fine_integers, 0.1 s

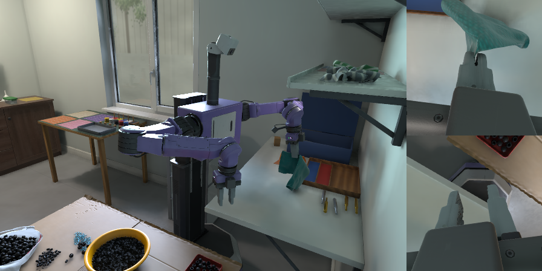R 380 -306 111, 0 0 -100, -54 -84 0, 33. L 449 157 176, 15 13 -98, 10 -99 -12, 2. Base. Camera 842 -967 651, -62 71 -33, 75 67 2
37988,-30628,11116,-30095,8867,-46,3296,44935,15672,17619,-30029,-1312,-2304,229,0,0,0

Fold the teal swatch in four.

38002,-30641,11134,-30099,8868,-50,3296,44913,16410,18215,-30008,-1382,-2257,0,15,0,0
